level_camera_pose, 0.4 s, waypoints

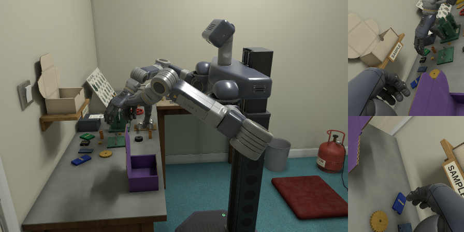R -269 486 1224, -19 98 6, -60 -7 -80, 96, tips 15 -12 123, 21 105 124, 4 106 126, -12 107 121, -28 103 103. L -130 369 915, -16 97 17, 69 24 -69, 50, tips 15 -14 124, 21 -79 125, 4 -79 125, -12 -80 122, -28 -81 109. Base. Camera 1466, 0 36 93, 100 0 0
R433622556481598506440493420096t500500500i500500500m500500500r500500500l500500500 L467592479484597517569524431050t500500500i500500500m500500500r500500500l500500500 B500500500

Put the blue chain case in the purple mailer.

R416638535478596517437500422096i500501501l500502500 L467592479484597517569524431049r500500499
